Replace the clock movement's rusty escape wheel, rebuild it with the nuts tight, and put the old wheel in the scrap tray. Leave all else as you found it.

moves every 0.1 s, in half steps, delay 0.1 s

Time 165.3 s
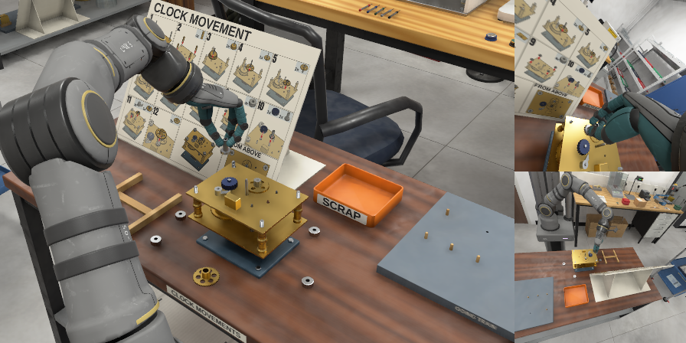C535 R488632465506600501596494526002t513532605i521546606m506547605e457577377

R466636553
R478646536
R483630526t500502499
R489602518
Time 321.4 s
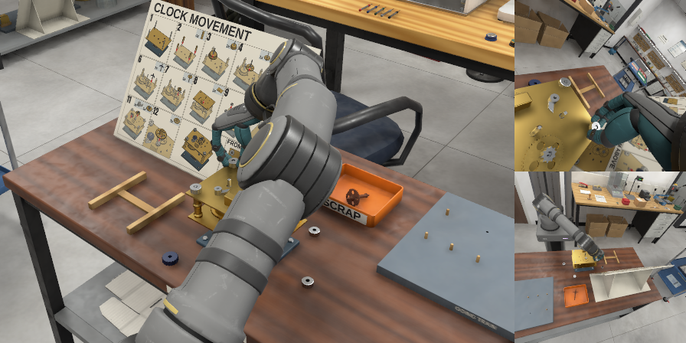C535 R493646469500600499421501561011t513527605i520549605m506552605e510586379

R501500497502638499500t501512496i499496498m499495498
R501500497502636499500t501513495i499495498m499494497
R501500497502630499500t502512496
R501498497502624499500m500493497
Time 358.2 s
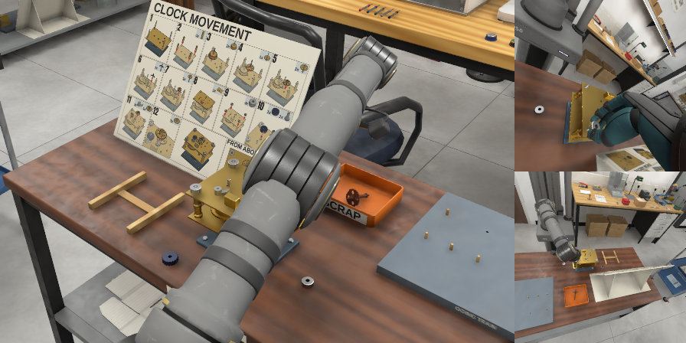C535 R519644448500600500402500479009t513527605i520549606m504549605e512596386

hold
R500492500
hold
hold
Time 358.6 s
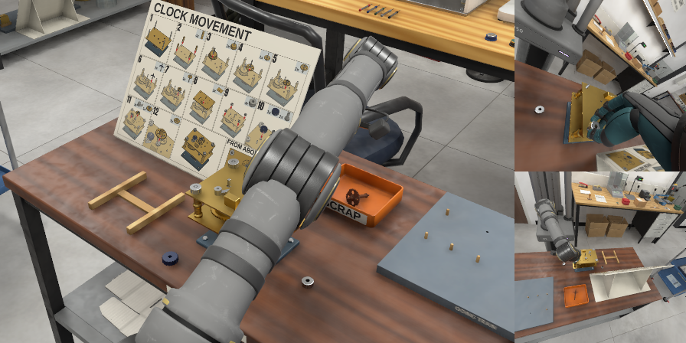C535 R519644448500600500402500479009t513528605i520550606m504549605e512596385

Rt500514495m501494498
hold
R502498499501508502500
R502498499501516502500
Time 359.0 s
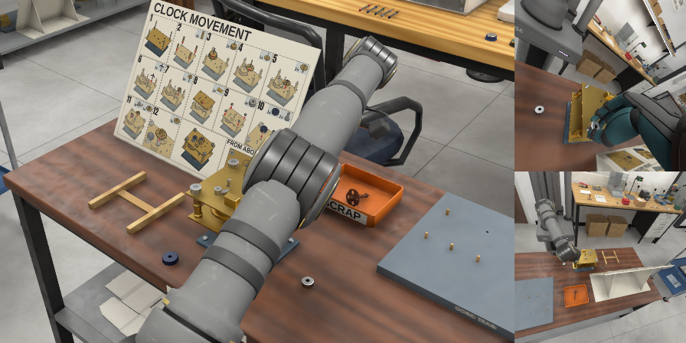C535 R519644448500600500402500479010t512528605i520550606m505550606e512596385

R502498499500520500500
R500500500500518500500
R500502500500506500500
R502506499500494500500
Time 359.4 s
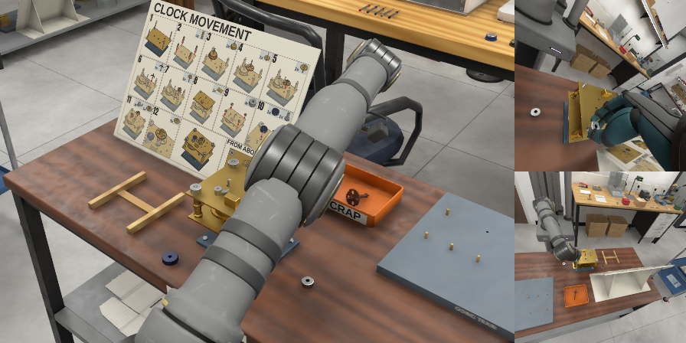C535 R519643448500600500401500489010t512528604i520550606m505550606e513593383

R502508499500484500500
R500510500500480500500
R500508500
R500504500500492500500
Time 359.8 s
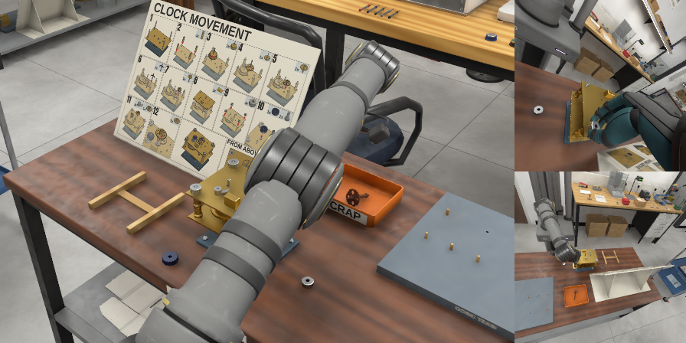C535 R519645448500600500402500481010t512528604i520550606m505550606e512595385

hold
hold
hold
R500500500502544499500
R500500500502588499500
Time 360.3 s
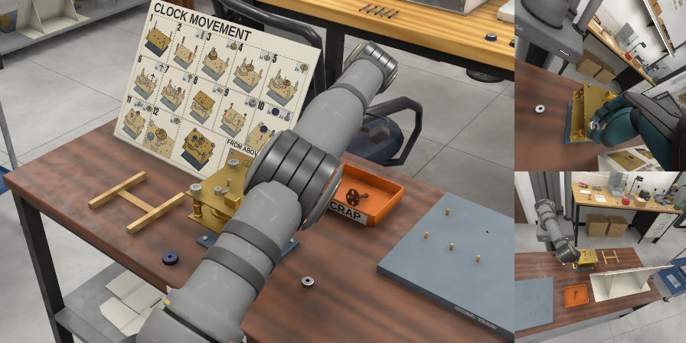C535 R519645448500600500402500479010t512527605i520550606m505550606e512596385

R500498500502622499500
R500498500500634500500
R500498500500636500500
R500498500500638500500
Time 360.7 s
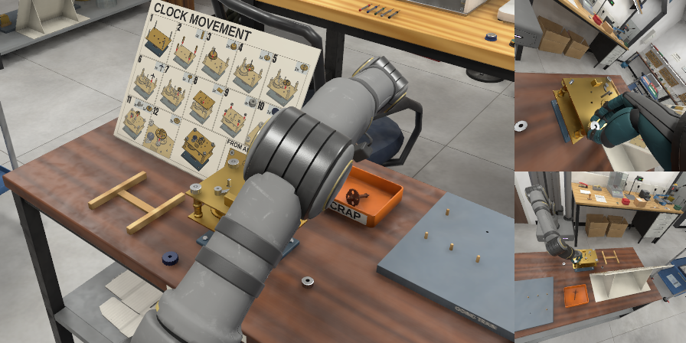C535 R519645448500600500407500536010t512527605i520549606m506549606e512581372

R502500499500636500500
R502500499502634499500
R502500499502626499500t502516495i499493497
R501500497502616499500
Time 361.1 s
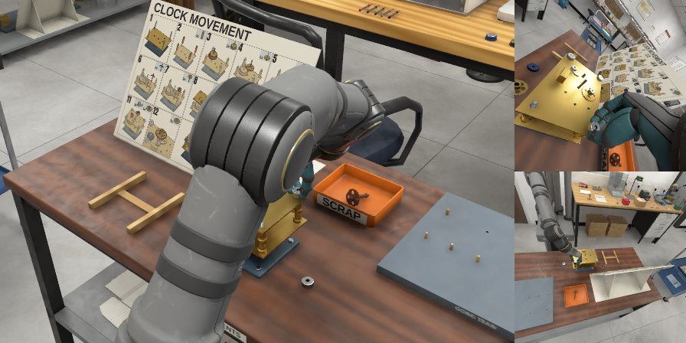C535 R519645448500600499461501592010t511526605i520548605m505549606e500568361

R501500497500606500500
R500498500500596500500
R500498500500588500500t504514495m499492496
R499498503502586499500
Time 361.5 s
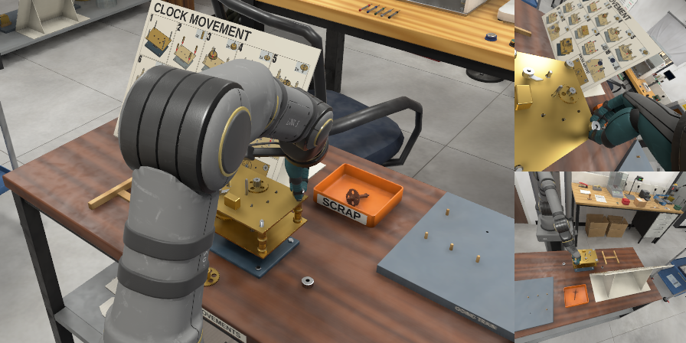C535 R519645447499600499526501597009t510528604i521549605m506551606e488563357

R501500502499592498500
R501498502499602496500
R503498501499614496500t505513496i497492497m500491496
R503496503500624494500e447534571
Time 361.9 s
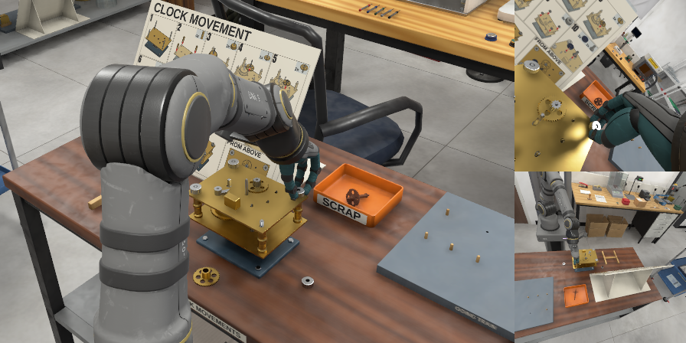C535 R519646447498600500571502570009t511528604i521549605m505551606e480563361

R503496503499632496500
R501496502499636496500
R501496502499636496500
R501496502499636496500
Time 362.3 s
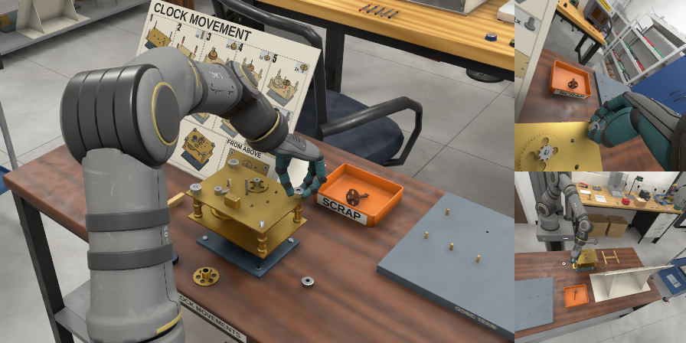C535 R519645448499600501600501503010t512527604i520549605m505550605e472570373

R501496502497636499500
R501498502497634499500
R501498502497602499500
R500498500498560501500t503513496i498493498m500493497
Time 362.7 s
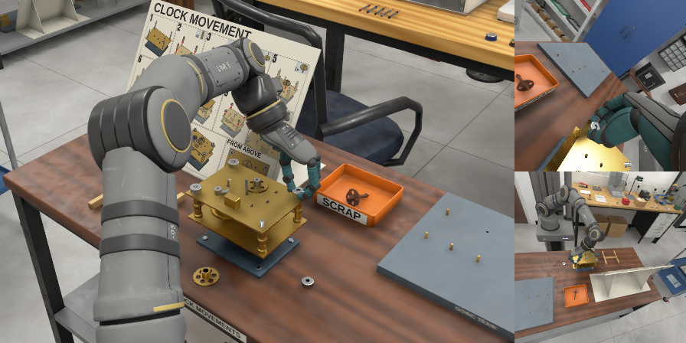C535 R519645448500600501571501430010t512527604i520549605m505550605e474586390

Rt501506499i499497499m500497499
R501498496500504500500t500499500i500500499m500500499
R501498496500468500500t500499500i500501500m500501500
R501498496500424500500t500498500i500501500m500502500
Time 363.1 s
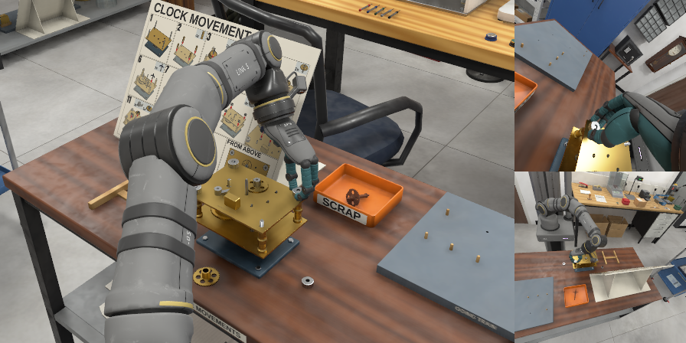C535 R519645448500600500551500414011t512527605i520550606m505551606e478593395

R501498496498388501500t500498500i500502500m500503500
R499498496497370499500t500496500i500504500m500504500
R499500498499364498500t500496500i500505500m500504500
R499500498500362500500
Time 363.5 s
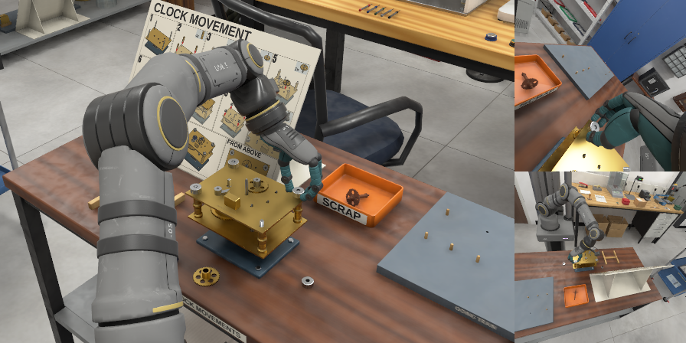C535 R519645447500600500587500451018t512523605i521553605m505554605e472580385

R499500498500362500500t501500500
R499500498500362500500
R499500498500370500500m501500500
R499500498500380500500
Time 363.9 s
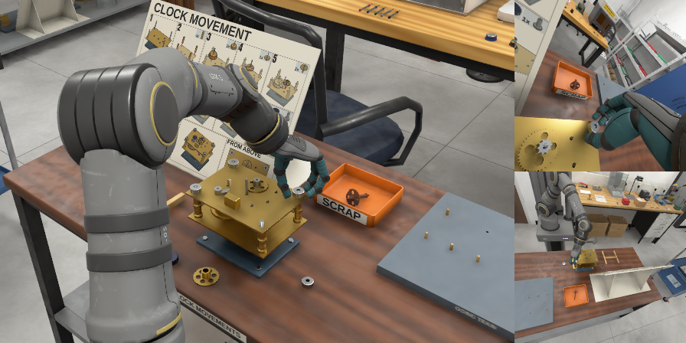C535 R519646447500600500596500529023t513521605i521556605m505557606e474567368

R501498497500390500500
R504496499502400499500
R506496498502408499500
R506496500502414499500
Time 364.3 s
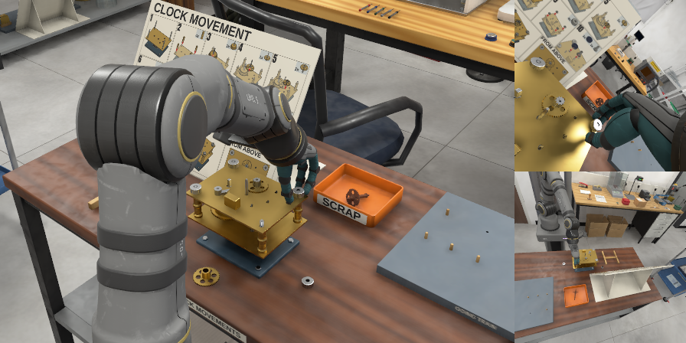C535 R518646447500600499551501586022t513522605i521556605m506557606e483563358

R504498501501410502500
R503498503501402502500i499500500
R503496503503392503500
R501496504503380503500
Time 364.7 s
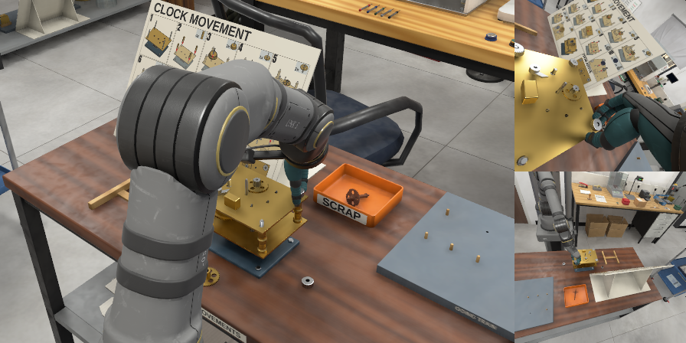C535 R519646447501600498500502600022t513522605i520557606m506557606e493564358

R503496503503372503500
R503498501501366504500
R504498501499364504500
R504498499499362504500
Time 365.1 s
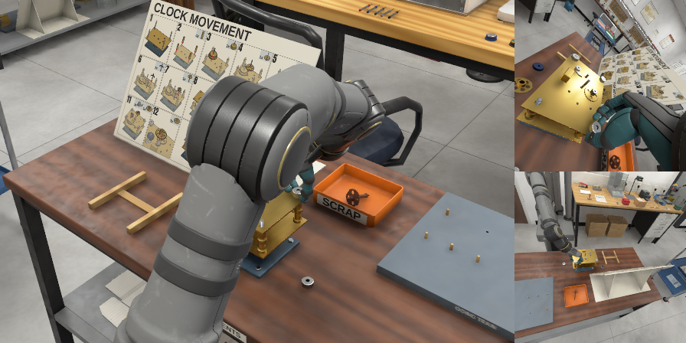C535 R519645447501600500440501580022t513522605i520557606m506557606e503570363

R504500499499364503500
R504500499498364501500
R503502497498382501500t500506500i500495500m500495500
R503502497498422501500m500494500
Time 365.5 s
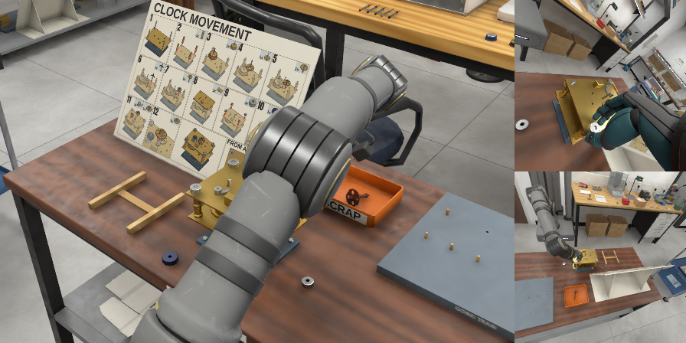C535 R519645447500600501401500512022t513522605i520557606m506557606e513586377

Rt500506500i500494500m500494500
Rt500500499i500494500m500494500
Ri500494499m500499499
Rt500506498i500498499m499497498
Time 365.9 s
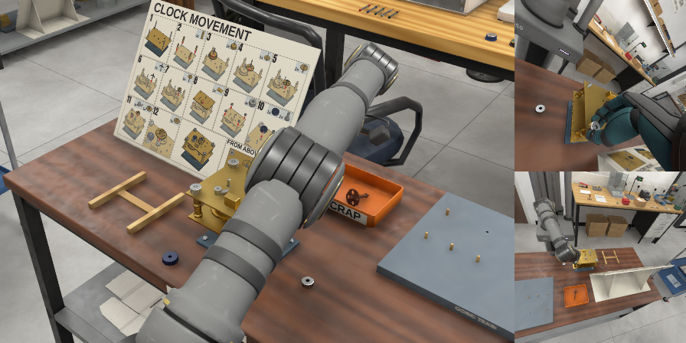C535 R519645447500600501402500479014t513525605i520551606m506551606e512595384

Rt500513497i500498498m499496497
Rt501516496i499496498m499494498
R502498499500502500500t501513497m500495498
R500498500500536500500t500511497
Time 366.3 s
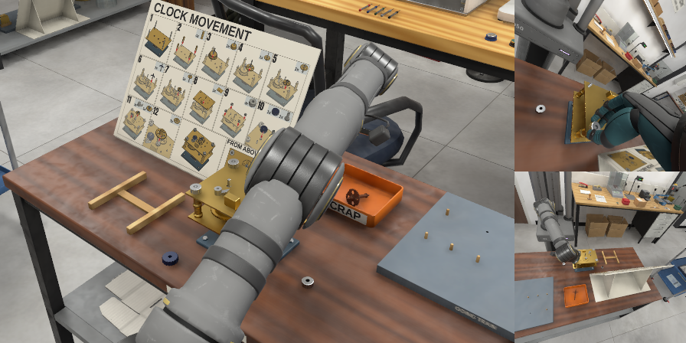C535 R519645447500600500402500479011t513527604i520550605m505551605e512595384

R499498498500578500500m500494498
R499498498500614500500
R499498498500630500500
R499498498500636500500
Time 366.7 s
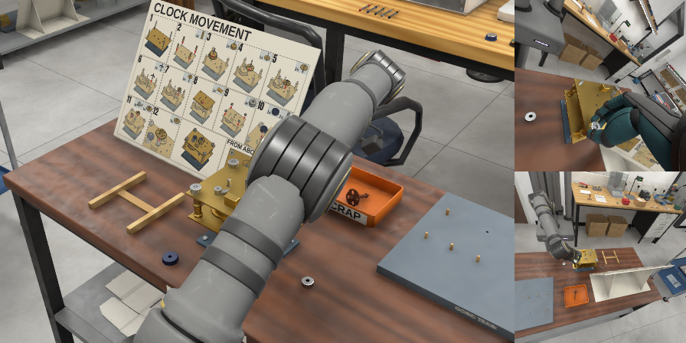C535 R519645447500600500401500514011t513527605i520550605m505551606e513586377

R501500497502636499500t501513496i499495499m500493497
R501500497502636499500t501515495i499495498m500492496
R501500497502636499500
R501500497502628499500i499495498
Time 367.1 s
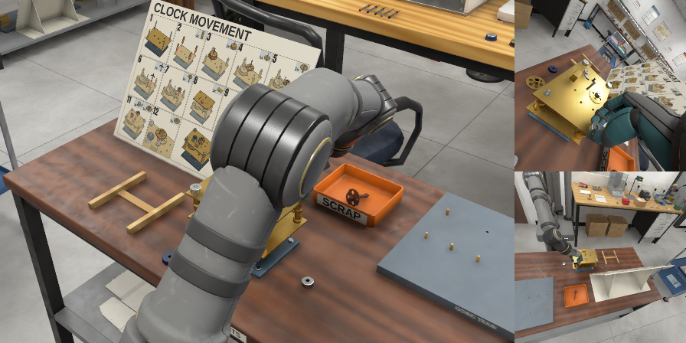C535 R519645447500600500441500580011t512527605i520549605m506551606e504570363

R503500497500618500500
R503500497500606500500t503514496i499494498m499490496
R501498497500596500500
R501498497502590499500
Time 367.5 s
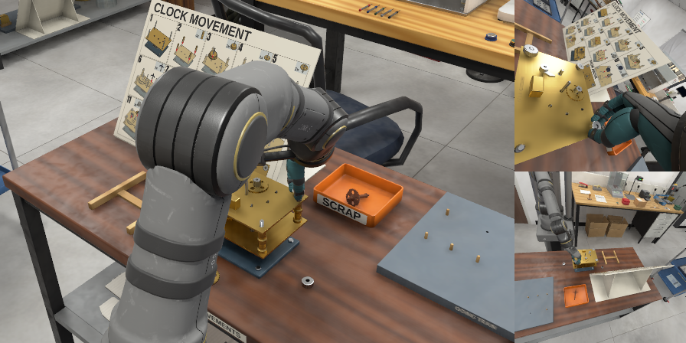C535 R519646447500600499509501600010t513529604i520551605m506553606e491564357

R499500498501586497500
R502500499499590498500
R502498499499598496500t501511496i498492497
R504498499499608496500e449518550
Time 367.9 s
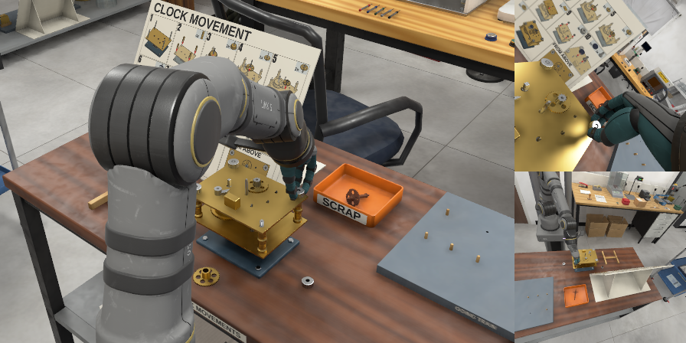C535 R518646447498600500557501582010t514529604i521551605m506553606e482563358

R504498499498620494500
R504498499499628496500
R503498497499634496500
R503498497497636497500
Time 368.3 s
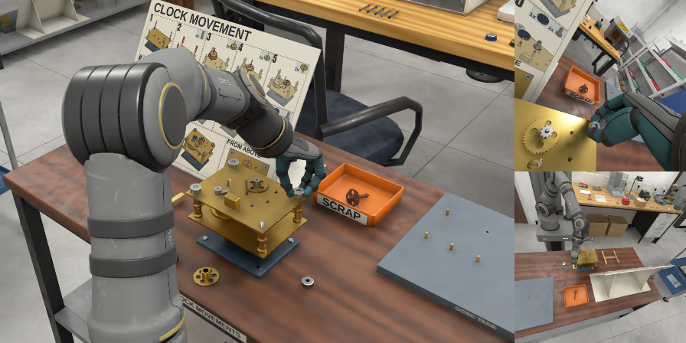C535 R519646448499600501598501519011t515528605i520550605m506551606e473569372

R501498497497636497500t499514495
R501498497497636499500
R499498498497636499500
R499498496498614501500
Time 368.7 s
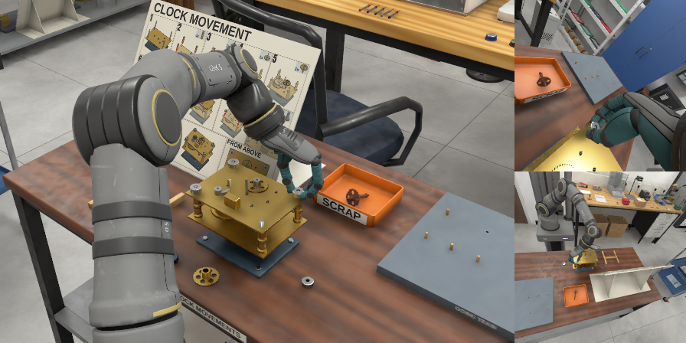C535 R519646448500600501582500442011t514527605i520549605m506550605e473584389

R499498496498572501500i499495498m499492496
Rt500508498i499497499m499496498
R499498496500510500500t500501500i500499500m500499500
R499498498500482500500t500499500i500501500m500501500
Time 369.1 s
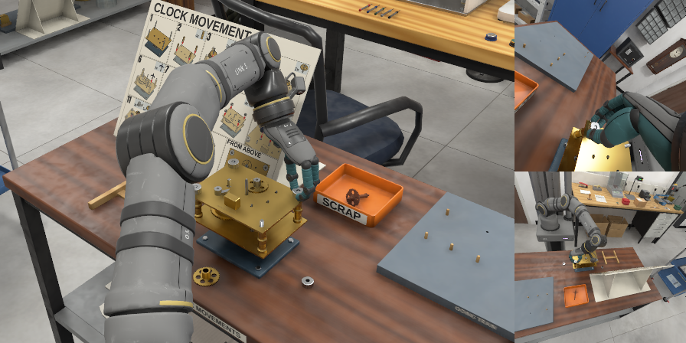C535 R519646448500600500551500414011t514527605i520550605m506551605e478592394

R499498498500438500500t500499500i500502500m500502500
R499498498500396500500t500499500i500502500m500502500
R499498498500372500500t499498500i500503500m500503500
R499500498500362500500t499496500i500504500m500504500
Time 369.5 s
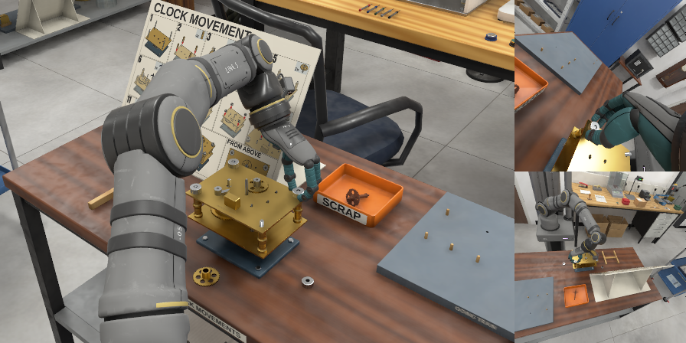C535 R519646447500600500571500430015t515524605i520552605m506552606e474586390

R499500498500360500500i500502500
R499500498500358500500t499499499i500502500
R497500499500358500500
R497500499500364500500
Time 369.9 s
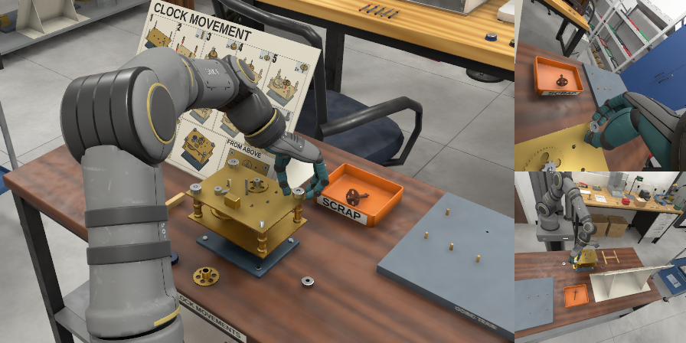C535 R519646447500600500600500501022t514521605i520555605m506556606e472570374

R497500499500374500500i500501500
R497500499500384500500
R499498498502394499500
R502496499504404499500
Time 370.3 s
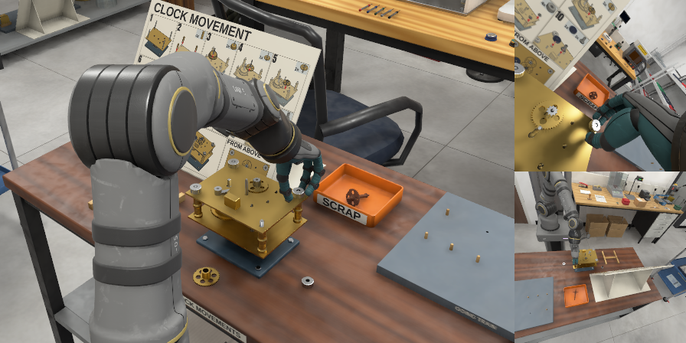C535 R518646447499600499573502569022t513522604i520556605m506556606e479564361

R504496501504410499500
R504498501501408497500
R503498501502402499500m500500499
R501496502503394501500
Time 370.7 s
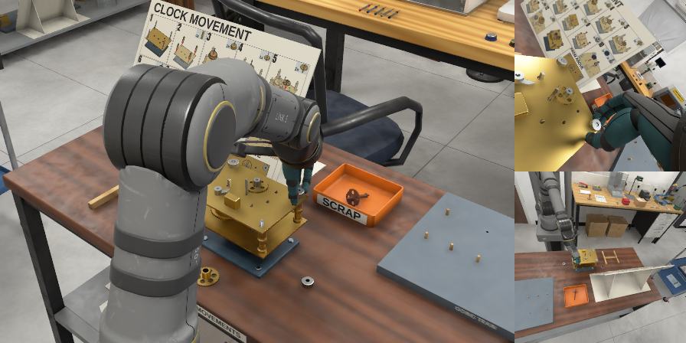C535 R519646447500600498527502596022t513522604i520557605m506557606e487563357

R501496502505384503500
R501496504504372501500
R503498501503366501500
R503498501503362501500
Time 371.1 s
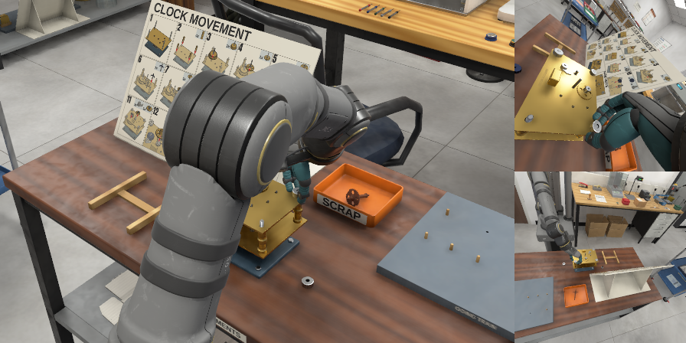C535 R519645447500600499454501589022t513522604i520557605m506557605e502569362

R504500499501362502500
R504500499501362502500
R504502499500362500500
R502502499500370500500t500502500i500498500m500498500
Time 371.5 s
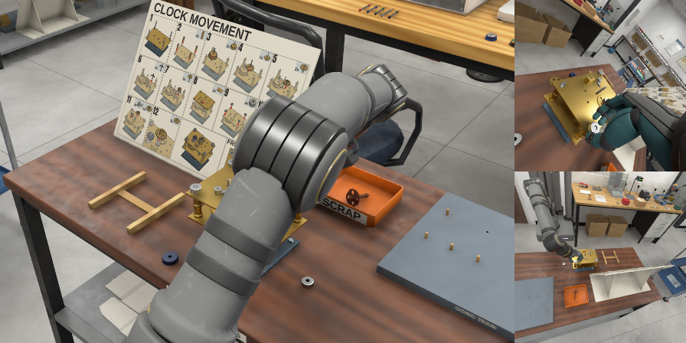C535 R519645447500600501404500529022t513522604i520557605m506557605e513584375

R502502499498408501500t500504500i500496500m500496500
R499502498497452499500
Rt499503500i500496500m500496500
Rt499503500i500496500m500496500
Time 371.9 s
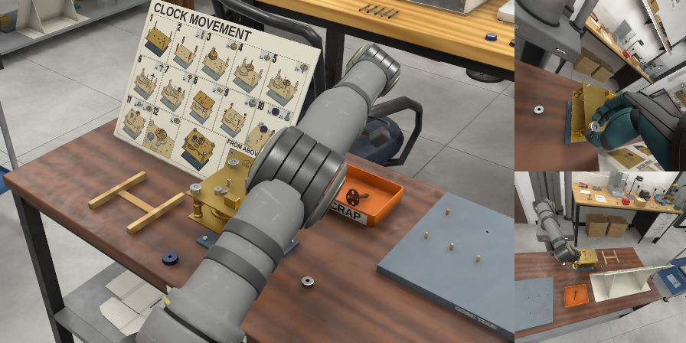C535 R519645447500600500402500479016t513525604i520553605m506553605e513595384

Rt500498500i500496500m500500501
R502500499i500496500m500501500
Ri500496500
Rt500503500i499500500m500498500
Rt500508499i499498499m500495499
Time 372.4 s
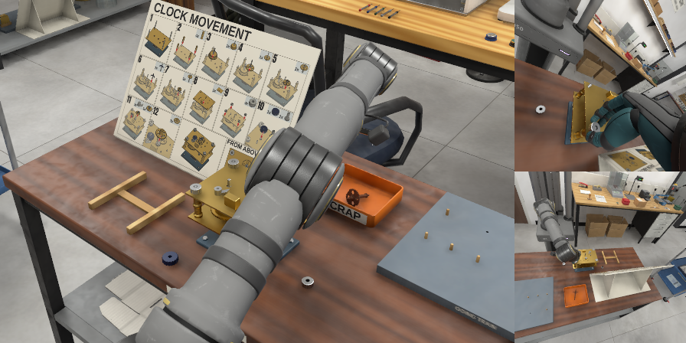C535 R519646447500600500402500479015t513523604i521549606m506553605e513595385

Rt501513497i499495498m499493498
Rt501509498i499496499m499495498
hold
hold
R500498500500544500500i499496498
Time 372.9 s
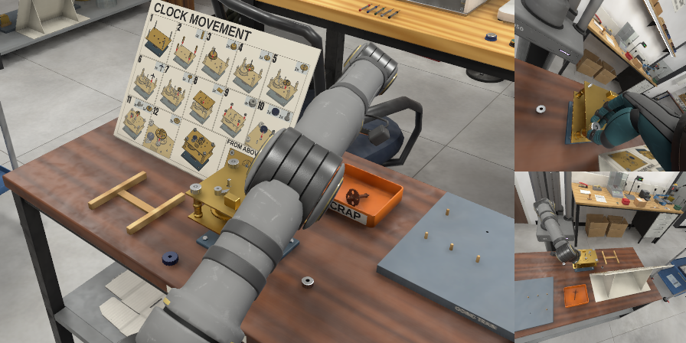C535 R519646447500600500402500479011t513526604i520549606m505551605e513595385

R500498500500588500500
R501498497502622499500
R501498497503632501500t500509497i499495498e466392408
R501498497503636501500t500510497i499494498m500495498
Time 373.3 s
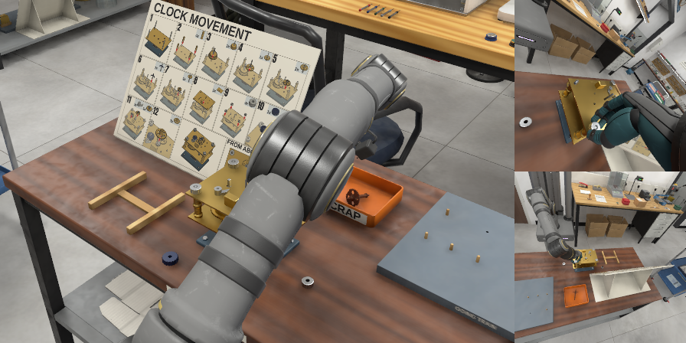C535 R519646447500600500407500536011t513526604i520549605m505551605e512581372

R501498497501636502500t501511496
R501498497500636500500
R501498497500634500500
R501498497501626497500
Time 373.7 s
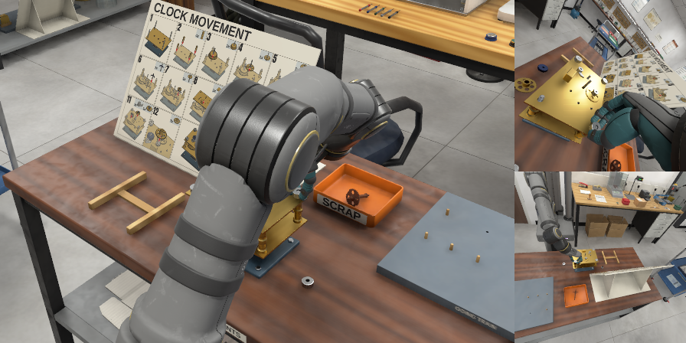C535 R519646447500600499452500588010t512527604i520549605m505551605e503570363

R501500497501616497500m500493497
R501500497501606497500
R501498497502596499500
R501498497502588499500t501508498i498492497
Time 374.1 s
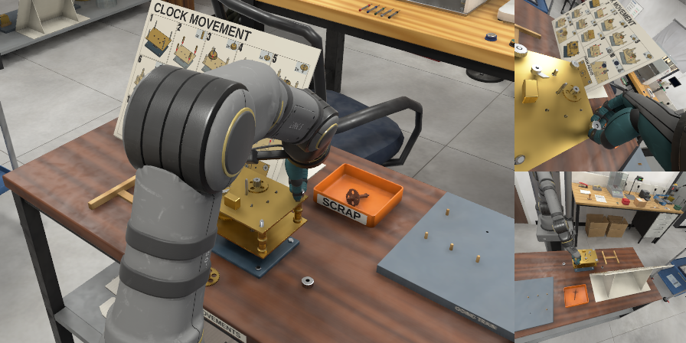C535 R519646447500600499519501598010t513529603i521550605m505552605e490563357

R502498499500586500500
R502498499500592500500
R502498499499600498500
R504498499499610496500
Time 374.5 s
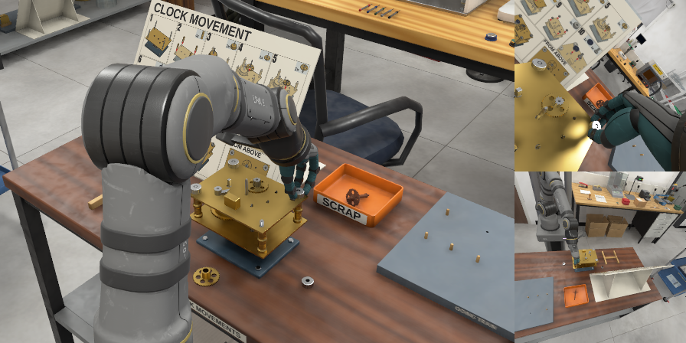C535 R518646447498600500565501576010t513528604i521550605m505552605e481563359

R504498499498622494500
R504496499498630494500
R503496497499634496500
R501496497499636496500
